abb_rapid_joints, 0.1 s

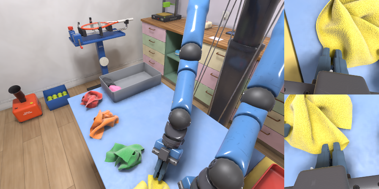R joints -39 47 28 -16 -40 26, 665 204 20, 57 23 -79, 37 -93 0, 9. L joints 16 31 62 19 -71 -44, 690 318 19, 43 -19 -88, -42 -91 -1, 10. Torso joints 667. Base. Camera 850 402 607, -42 -66 -62, -83 56 -3
T_ROB_R: MoveAbsJ [-38.8,47.3,27.7,-16.4,-39.5,26.3], vmax, fine, tool0;
T_ROB_R: g_MoveTo 8.7;
T_ROB_L: MoveAbsJ [15.9,30.6,61.8,18.8,-71.2,-43.6], vmax, fine, tool0;
T_ROB_L: g_MoveTo 9.8;
Set_torso [667.2];
Set_base [0.0,0.0,0.0];

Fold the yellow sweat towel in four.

T_ROB_R: MoveAbsJ [-38.8,49.6,22.5,-17.5,-36.7,27.6], vmax, fine, tool0;
T_ROB_R: g_MoveTo 5.7;
T_ROB_L: MoveAbsJ [15.9,30.9,60.6,18.8,-70.8,-43.7], vmax, fine, tool0;
T_ROB_L: g_MoveTo 6.8;
Set_base [-0.1,0.0,0.0];
